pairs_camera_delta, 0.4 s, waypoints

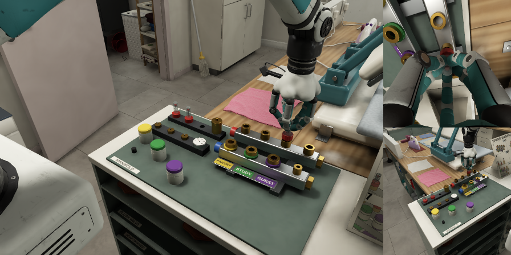R 253 -9 732, 3 83 56, 97 11 -22, 8, tips 0 -12 145, 11 -4 145, 8 9 145, -7 10 145, -11 -4 145. Base. Camera 538, -3 -83 -56

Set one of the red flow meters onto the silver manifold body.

position x=+0 y=+2 z=+1 rotation rx=+1.7 ry=+41.7 rz=+28.1 grip=+7 thumb thumb_x=+1 thumb_y=+22 thumb_z=-15 index index_x=-25 index_y=+9 index_z=-19 middle middle_x=-20 middle_y=-23 middle_z=-23 ring ring_x=+18 ring_y=-26 ring_z=-25 little little_x=+28 little_y=+8 little_z=-22 | base forward=+0 left=+0 turn_left=+0.0
